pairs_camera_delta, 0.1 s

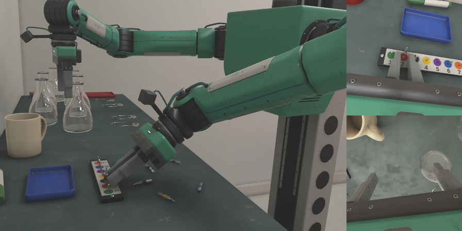R -303 -71 909, -4 97 23, -44 -22 87, 110. L -116 117 631, -77 62 -13, -34 -22 91, 14. Camera 290, 4 -97 -22

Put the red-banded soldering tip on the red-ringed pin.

R: position x=+0 y=+0 z=+0 rotation rx=-0.1 ry=+0.0 rz=+0.1 | L: position x=+14 y=-22 z=+0
